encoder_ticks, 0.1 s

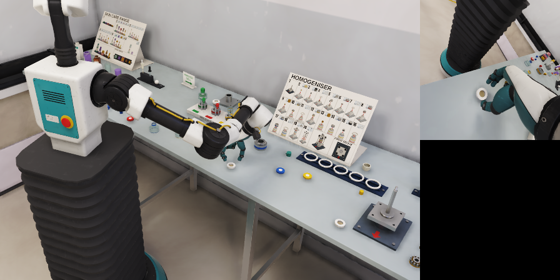R joints 4 65 84 100 -103 -106, 307 -492 52, 0 0 -100, -26 97 0, 45, tips 15 17 124, 24 76 126, 6 76 125, -9 40 66, -21 39 60. Torso joints 391. Base. Camera -993 -837 1017, 79 27 -55, 34 -94 2
2098,2784,3006,3183,879,845,45,15,17,124,24,76,126,6,76,125,-9,40,66,-21,39,60,391,0,0,2048

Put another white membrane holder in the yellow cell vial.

2103,2771,3001,3169,875,842,45,15,17,124,24,77,126,6,76,125,-9,40,66,-21,39,60,391,0,0,2048
